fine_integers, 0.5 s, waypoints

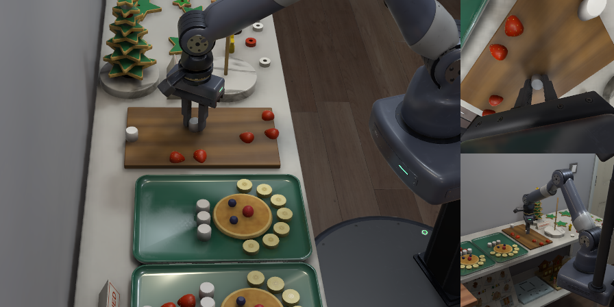R 562 -143 33, -1 0 -100, 70 -71 0, 23. Base. Camera 987 1022 1081, -30 -68 -68, -93 36 5
56176,-14254,3282,-29040,-11946,99,2337,0,0,0

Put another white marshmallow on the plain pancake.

56810,-12084,7578,-28936,-12205,93,2291,-5,-1,0
